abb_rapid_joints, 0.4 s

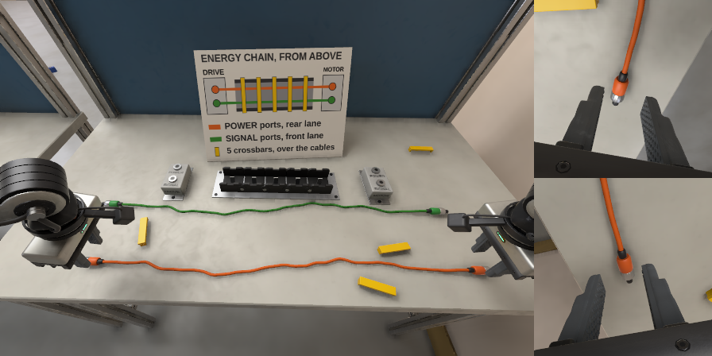R joints 61 94 -87 130 -118 80 -46, 269 -419 71, 0 -27 -96, 100 -2 0, 36. L joints 75 80 -100 134 -118 87 -33, 285 348 70, 0 27 -96, -100 2 0, 36. Torso joints 483. Base. Head 0 50. Camera 117 0 492, 64 0 -77, 0 -100 0
T_ROB_R: MoveAbsJ [61.4,93.5,-87.0,130.4,-117.7,80.2,-46.1], vmax, fine, tool0;
T_ROB_R: g_MoveTo 35.5;
T_ROB_L: MoveAbsJ [75.2,80.0,-99.9,133.8,-118.0,87.5,-32.8], vmax, fine, tool0;
T_ROB_L: g_MoveTo 35.6;
Set_torso [483.0];
Set_base [0.0,0.0,0.0];
Set_head [0.1,49.9];

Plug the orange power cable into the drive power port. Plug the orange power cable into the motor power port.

T_ROB_R: MoveAbsJ [55.6,81.8,-92.0,128.4,-137.4,94.7,-32.3], vmax, fine, tool0;
T_ROB_R: g_MoveTo 26.5;
T_ROB_L: MoveAbsJ [72.3,67.3,-109.2,129.7,-131.8,100.6,-20.5], vmax, fine, tool0;
T_ROB_L: g_MoveTo 26.6;
Set_torso [484.2];
Set_base [-0.1,0.0,0.0];
